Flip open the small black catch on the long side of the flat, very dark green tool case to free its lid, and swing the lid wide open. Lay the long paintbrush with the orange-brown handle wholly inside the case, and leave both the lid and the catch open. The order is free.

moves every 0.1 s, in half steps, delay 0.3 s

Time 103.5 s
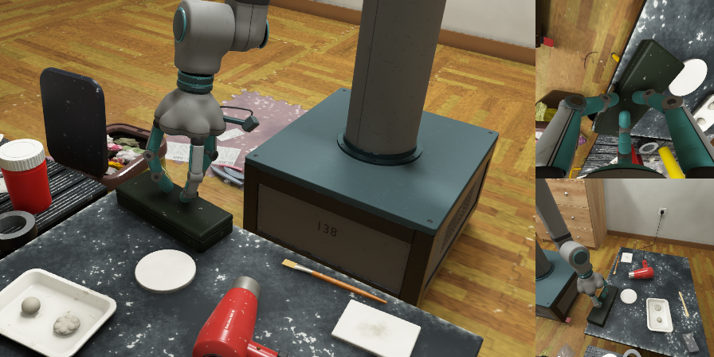C533 R468641459487598484439479423030t500478677i522513679m478513679e515474497

R512512514t500491504
R509512508t500490505
Ri501497500
Rt500498501i501497500m500500501
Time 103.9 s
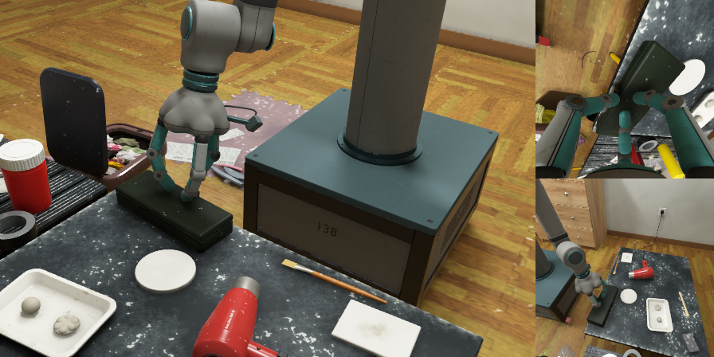C533 R469641461484597480440474424030t500478677i522515679m478513678e523477504

Rt500500499
Rt500501499
R506508506t500503499i501497500m499500501
R506496506t500504498
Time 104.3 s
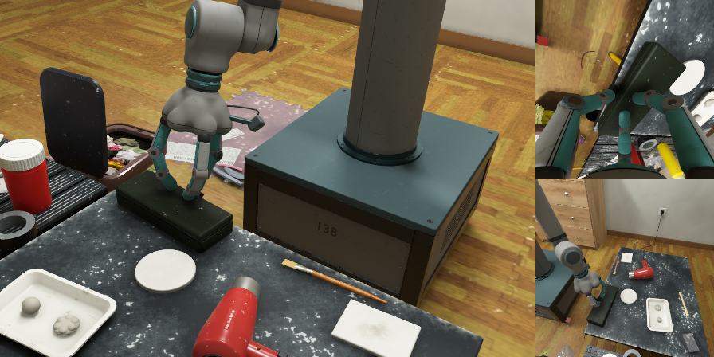C533 R469641461484596479440473425035t500469681i522514679m478513678e523477504

R506486506499498499500m499500501
R501484501491490497500t500502499i500500501
R501492501486482495500t500501500i500501500
R500498503480478495500i499502500e479508536
